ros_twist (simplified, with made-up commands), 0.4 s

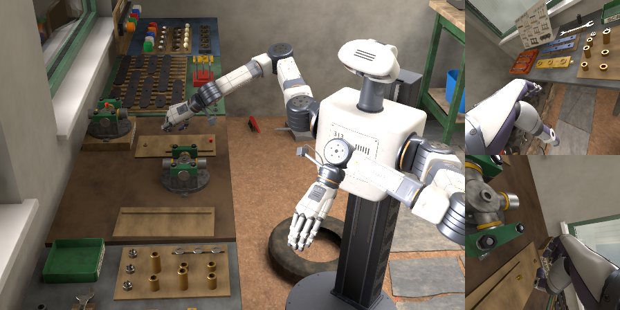R 220 -695 124, -16 -49 -86, 91 -40 6, 13, tips 17 27 107, 17 67 108, 6 44 74, -10 40 66, -22 39 60. L 475 74 214, 0 0 -100, -100 0 0, 96, tips 15 12 123, 21 -106 124, 4 -106 125, -13 -107 122, -28 -104 102. Base. Camera 1386 609 1085, -64 -56 -52, -66 75 1

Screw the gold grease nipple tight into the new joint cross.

right_twist: {linear: {x: -0.056, y: -0.112, z: -0.118}, angular: {x: -0.39, y: 0.05, z: 0.83}}
right_gripper: {position: 0.013}
right_thumb: {thumb_x: 0.000, thumb_y: 0.000, thumb_z: 0.000}
right_index: {index_x: 0.000, index_y: 0.000, index_z: 0.000}
right_middle: {middle_x: 0.000, middle_y: 0.000, middle_z: 0.000}
right_ring: {ring_x: 0.000, ring_y: 0.000, ring_z: 0.000}
right_little: {little_x: 0.000, little_y: 0.000, little_z: 0.000}
left_twist: {linear: {x: 0.000, y: 0.000, z: 0.000}, angular: {x: 0.00, y: 0.00, z: 0.00}}
left_gripper: {position: 0.096}
left_thumb: {thumb_x: 0.000, thumb_y: 0.000, thumb_z: 0.000}
left_index: {index_x: 0.000, index_y: 0.000, index_z: 0.000}
left_middle: {middle_x: 0.000, middle_y: 0.000, middle_z: 0.000}
left_ring: {ring_x: 0.000, ring_y: 0.000, ring_z: 0.000}
left_little: {little_x: 0.000, little_y: 0.000, little_z: 0.000}
cmd_vel: {linear: {x: 0.000, y: 0.000}, angular: {z: 0.000}}
